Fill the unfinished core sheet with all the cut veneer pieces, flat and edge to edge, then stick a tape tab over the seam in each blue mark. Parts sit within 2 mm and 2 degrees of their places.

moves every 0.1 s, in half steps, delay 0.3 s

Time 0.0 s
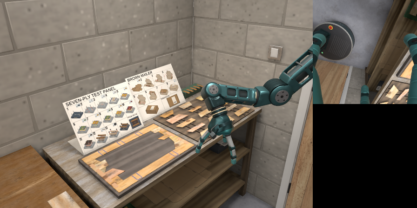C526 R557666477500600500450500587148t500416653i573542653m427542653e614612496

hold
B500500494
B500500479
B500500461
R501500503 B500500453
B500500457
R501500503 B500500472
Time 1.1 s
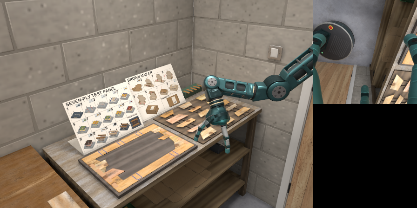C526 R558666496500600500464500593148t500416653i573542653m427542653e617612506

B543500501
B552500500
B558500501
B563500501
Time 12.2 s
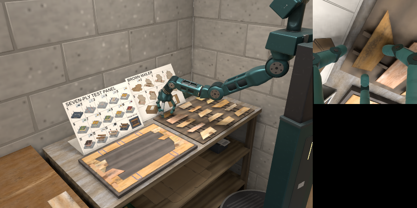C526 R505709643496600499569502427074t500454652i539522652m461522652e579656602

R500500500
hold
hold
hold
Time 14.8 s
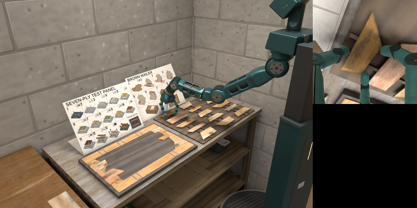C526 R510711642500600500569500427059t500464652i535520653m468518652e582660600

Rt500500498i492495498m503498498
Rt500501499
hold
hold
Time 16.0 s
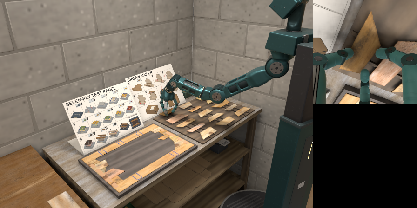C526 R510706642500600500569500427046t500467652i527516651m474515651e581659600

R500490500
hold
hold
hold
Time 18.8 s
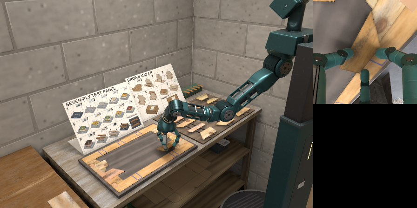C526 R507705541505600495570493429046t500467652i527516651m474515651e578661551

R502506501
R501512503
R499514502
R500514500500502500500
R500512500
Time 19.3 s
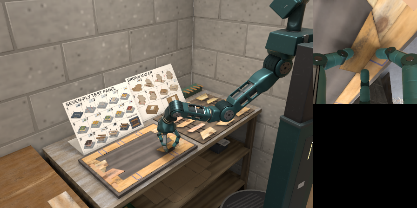C526 R507706541505600495570493429046t500467652i527516651m474515651e579661551

R500510500
hold
Rt500502499
Rt500500499i501501500m499501500
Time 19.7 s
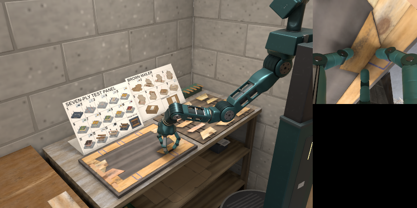C526 R507709542505600495569493428046t500467652i527516651m474515651e579661551

Rt500496500i504502501m495503501
Rt500494500i506504501m492504501
Rt500494501
hold
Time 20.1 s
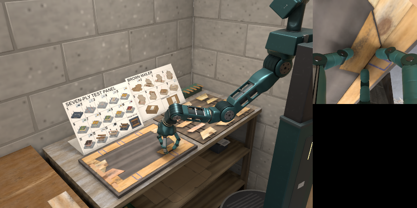C526 R507709542505600495569493428047t500467651i528516651m474515651e579661551

hold
R505500496
R509500491
R509500491
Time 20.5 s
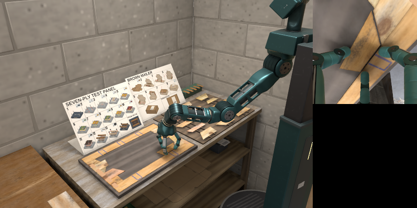C526 R507709542505600495569493428060t500461652i533519652m467519652e579661551

R508500493
hold
R501500498
R497498501
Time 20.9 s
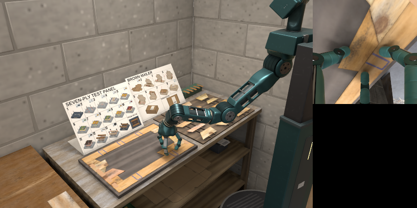C526 R508709540504600495569494428061t500461652i533519652m466519652e580663550

R495496504
R495492504
R498486504
R499474502
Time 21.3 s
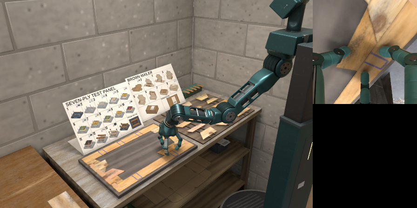C526 R509709540505600495569493428061t500461652i533519652m466519652e580663550

R500464500
R500464500
R500470500
R500478500
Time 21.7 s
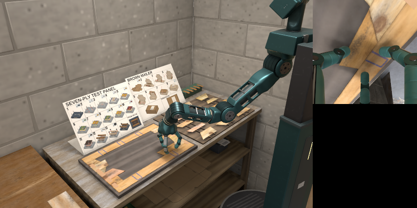C526 R508705541504600495569493428061t500461652i533519652m466519652e579661550

R500486500
hold
R500498500
hold
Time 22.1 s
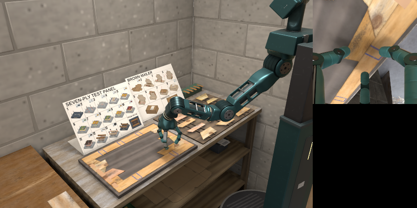C526 R508699541504600495569493428061t500461652i533519652m466519652e578660550

hold
R501496516500504500500t500501500
R500496536500510500500t500504499i496497499m505497499
R501496564500518500500t500502500i499499500m501499500
R503496587501526498500t500502500i498499500m502499500
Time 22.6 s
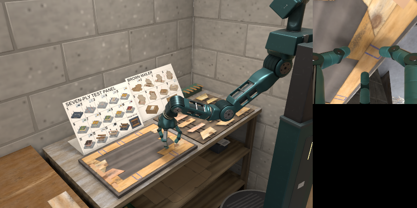C526 R508698541505600495569493428061t500461652i533519652m466519652e578660550

R507496605503532499500t500504499i495497499m505497499
R511498609503534499500t500501500i499500500m501500500
R517498612503534499500t500504499i496497499m505497499
R519498611503534499500t500499501i502501501m498501501
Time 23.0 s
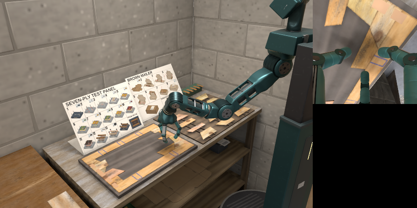C526 R508697556504600495557493418056t500463652i531518652m469518652e577661558

R524500611503536499500
R525500609503536499500
R529500609504536500500
R533498607504536502500
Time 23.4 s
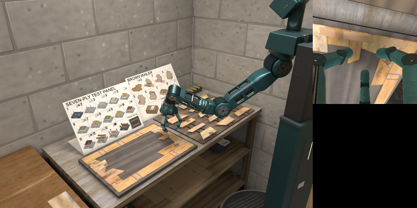C526 R511697577503600495537495407049t500466652i528516651m472516651e577663567

R538498605502536501500
R540498606502538501500
R543500605504538502500
R544500603504538502500
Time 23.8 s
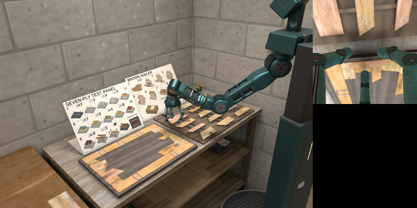C526 R518697604501600496508496400054t500465652i530518652m470518652e579664581

R547500601504538502500
R548498599504538502500
R551498598504538502500
R554498600504538502500
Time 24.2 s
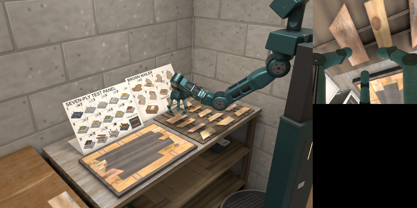C526 R527697626499600498479498402054t500465652i530518652m470518652e582665592

R558498597504538502500
R558500593503538504500
R561500592503538504500
R563498591503538504500
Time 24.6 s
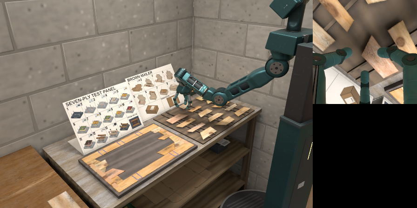C526 R538697648497600501452499412054t500465652i530518652m470518652e586663604

R569498589504538502500
R573500585502538501500
R575498581502536501500
R580500577502536501500
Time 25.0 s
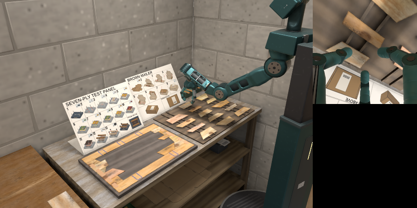C526 R550696666495600503432499427054t500465652i530518652m470518652e590661613

R583500574502538501500
R586500569500538500500
R585502557498534499500
R582506542495530497500
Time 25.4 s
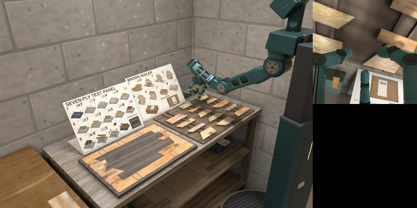C526 R569697686495600506412498452054t500465652i530518652m470518652e598655627

R559506517492520494500
R533504497490510493500
R514502491
hold
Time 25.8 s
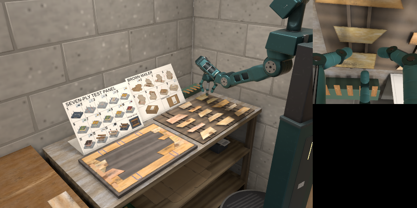C526 R587697697497600503403498475054t500465653i530518652m470518652e605650635

hold
R500500500
R501502498
R505510496
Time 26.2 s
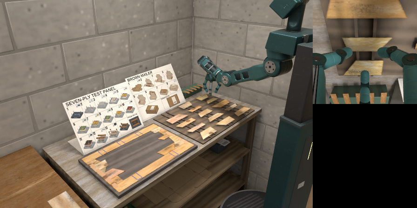C526 R589698695500600500403500477054t500465653i530518652m470518652e605650635

R507518490
R511528488
R511536488
R509538491
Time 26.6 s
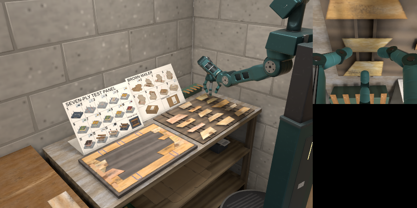C526 R590699695500600500403500477054t500465653i530518652m470518652e606652634

R505536494
R504528497
R501520498
R500510500
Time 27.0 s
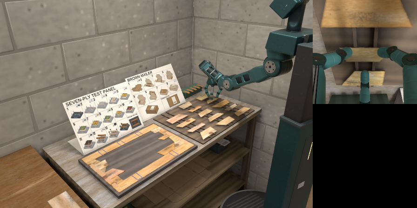C526 R592707693500600500403500477054t500465653i530518652m470518652e608657632

hold
hold
Rt500503500i498499500m502499500
Rt500508500i493496500m507496500
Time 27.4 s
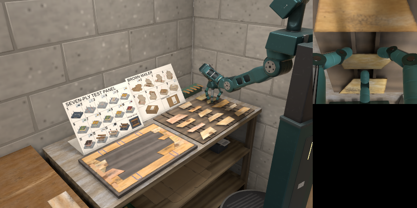C526 R592710692500600500403500477054t500465653i530518652m470518652e608658631

R500500500t500512500i490494500m510494500
Rt500512500i490494500m510494500
Rt500501499i499499499m502499499
R500502500498500499500t500501498i498499498m504498497
Ri498499498
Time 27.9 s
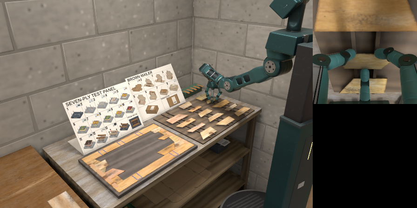C526 R592710692500600500403500477040t500473653i525514653m475515653e608658631

Ri498499499
hold
R500494500
R500488500
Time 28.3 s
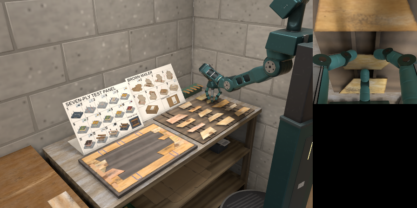C526 R592710692500600499403500477039t500474652i524514652m474515652e608657632

R500476500m505497499
R500468500
R500464500
R500464500
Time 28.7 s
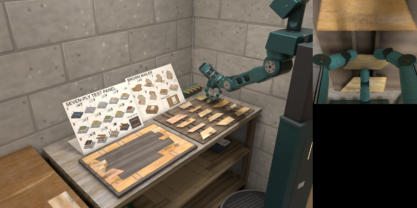C526 R592708692500600500403500477039t500474652i524514652m474515652e608657632

R500476500
R499488502
R499496502
hold
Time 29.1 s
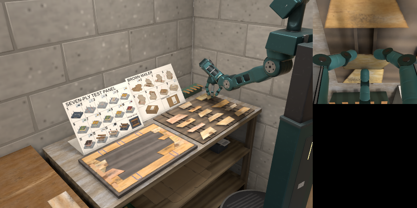C526 R592701692500600500403500477039t500474652i524514652m474515653e607655633

hold
B500500501
B500500505
B500500512
B500500519
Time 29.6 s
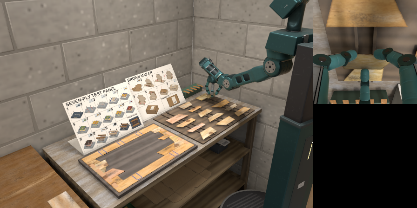C526 R592700693500600499403500477039t500474652i524514652m474515653e607655633

B500500524
R498500499 B500500530
B500500536
B500500541
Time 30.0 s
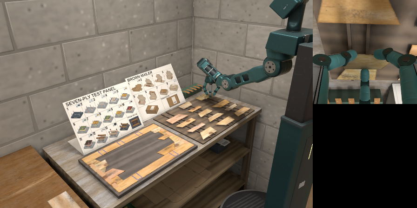C526 R587700690500600499404500473039t500474652i524514652m474515653e605655631

B500500546
R498500499 B500500551
B500500556
B500500561
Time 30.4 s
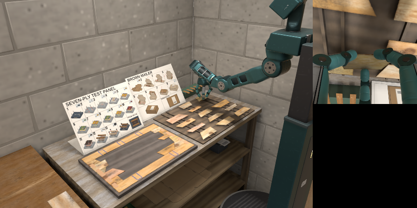C526 R569700680501600499408500461039t500474652i524514652m474515653e594655624

B500500565
R499498497 B500500568
B500500572
R500500500500498500500 B500500575
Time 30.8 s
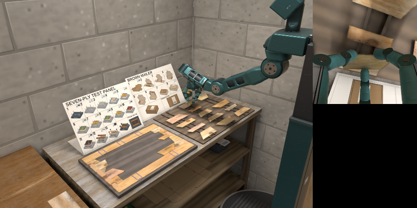C526 R550700666501600500415500447039t500474652i524514652m474515653e585655615

B500500578
B500500581
R501500498 B500500583
B500500584
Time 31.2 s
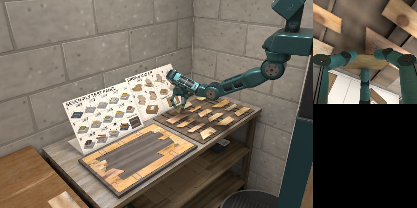C526 R525700636501600500432500427039t500474652i524514652m474515653e571655595

B500500586
B500500586
B500500587
B500500587
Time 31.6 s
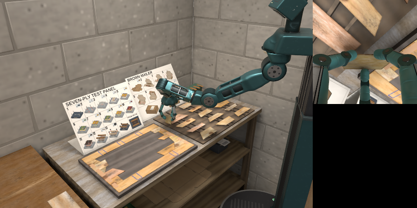C526 R509700601501600500452500412039t500474652i524514652m474515653e563655573

B500500585
B500500584
B500500583
B500500581
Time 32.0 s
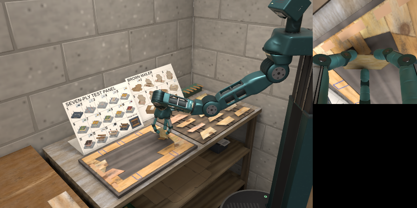C526 R501700567501600500473500404039t500474652i524514652m474515653e561655555

B500500579
B500500575
B500500573
B500500570
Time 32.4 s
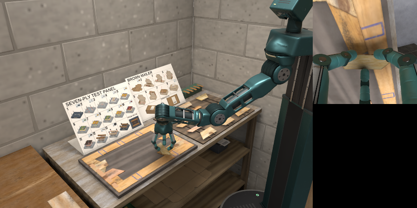C526 R502700530501600500498500400039t500474652i524514652m474515653e563655532

B500500565
B500500561
B500500556
R499500502 B500500551
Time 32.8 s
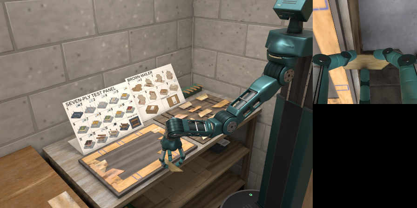C526 R511700498501600501519500402039t500474652i524514652m474515653e570655512

B500500547
B500500542
B500500536
B500500530
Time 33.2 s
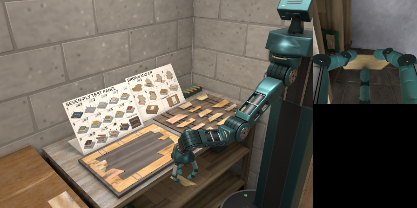C526 R523700473501600501537500407039t500474652i524514652m474515653e580655496

R499500502 B500500524
B500500518
B500500513
R499498502500502500500
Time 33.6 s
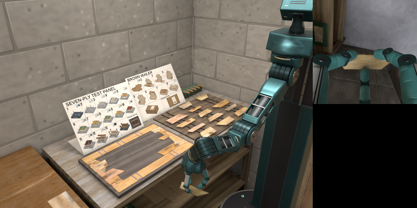C526 R531700461500600501545500411039t500474652i524514652m474515653e586655490

hold
hold
hold
hold
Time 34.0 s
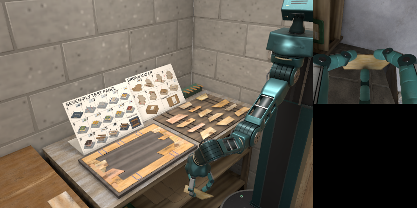C526 R533700458500600501547501412039t500474652i524514652m474515653e587655488

hold
R491494491495500504500
R478484482490502511500
R461470475482508518500
R446462474474516525500
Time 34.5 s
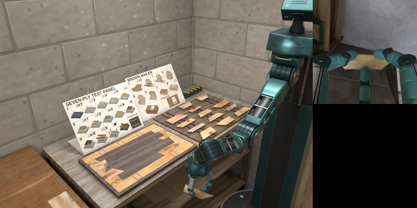C526 R533700458500600500547500411039t500474652i524514652m474515653e587655488

R433464486469532525500
R427472503468544522500
R426480516469552518500
R430486527469556513500
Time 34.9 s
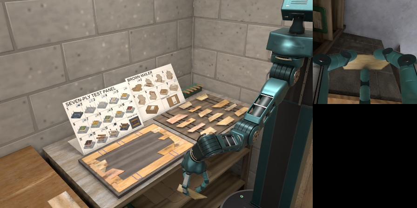C526 R523693453485598486539493408039t500474652i524514652m474515653e584652489

R433486535468558510500
R439488541470558507500
R443488545469558504500
R447492547470556502500
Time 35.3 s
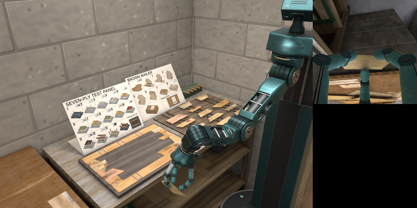C526 R507689457465590474503473404039t500474652i524514652m474515653e577649494

R449494550469556500500
R453494552468558497500
R459494558470558493500
R468498562471558490500
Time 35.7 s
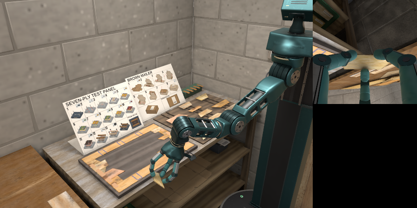C526 R496687465452583472469454417039t500474652i524514652m474515653e573647499

R473500565471558490500
R474500563470558489500
R473500565470558489500
R475500566471558490500
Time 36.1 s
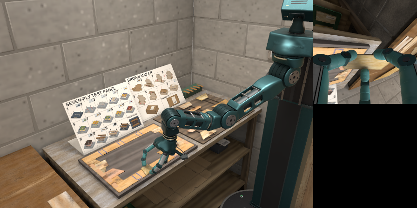C526 R486686477444580476437441450039t500474652i524514652m474515653e567643508

R488504568474558485500
R500506570475558478500
R506508571476558476500
R506508571478558477500
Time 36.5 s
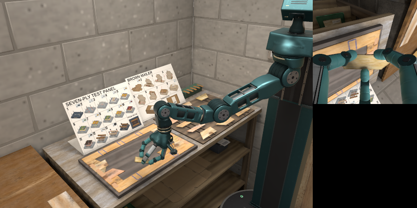C526 R480686493442580485419442502039t500474652i524514652m474515653e562642520

R505510570479558480500
R505508570479560480500
R505508570481560481500
R504508572481560484500
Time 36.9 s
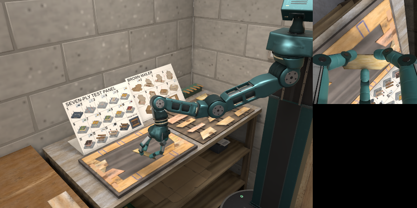C526 R482688509452588494421460546039t500474652i524514652m474515653e560641530

R506510573481560484500
R506510575481562484500
R506510575483562485500
R506508575486562488500
